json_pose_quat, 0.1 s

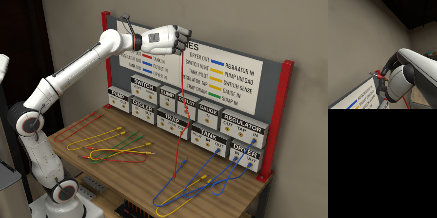R 595 -217 731, 88 -17 -44, 8 -87 49, 0, tips 24 49 154, 26 78 157, 9 64 89, -14 61 79, -31 60 72. Base. Camera -509 -989 1251, 66 53 -53, 62 -78 0
{"arm": {"position": [0.595, -0.217, 0.731], "rotation": [0.196, 0.833, 0.161, 0.491], "gripper": 0.000, "thumb": [0.024, 0.049, 0.154], "index": [0.026, 0.078, 0.157], "middle": [0.009, 0.064, 0.089], "ring": [-0.014, 0.061, 0.079], "little": [-0.031, 0.060, 0.072]}, "base": [0.000, 0.000, 0.000]}

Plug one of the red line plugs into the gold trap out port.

{"arm": {"thumb": [0.024, 0.056, 0.152], "index": [0.027, 0.072, 0.153], "ring": [-0.015, 0.061, 0.079], "little": [-0.031, 0.059, 0.072]}}
